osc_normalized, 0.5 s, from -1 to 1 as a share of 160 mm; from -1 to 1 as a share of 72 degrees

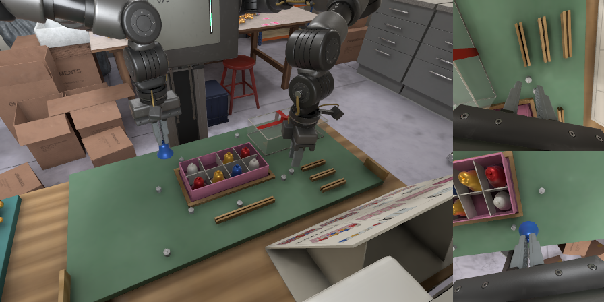R 408 -168 122, 0 0 -100, 11 -99 0, 6. L 565 151 75, 0 1 -100, 92 -40 0, 26. Base. Camera 963 -211 540, -70 29 -66, 38 93 0

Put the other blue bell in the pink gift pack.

[0.330, 0.545, 0.030, 0.000, 0.000, 0.000, 1.00, 0.000, 0.000, 0.000, 0.000, 0.000, 0.000, 0.52, 0.000, 0.000, 0.000]
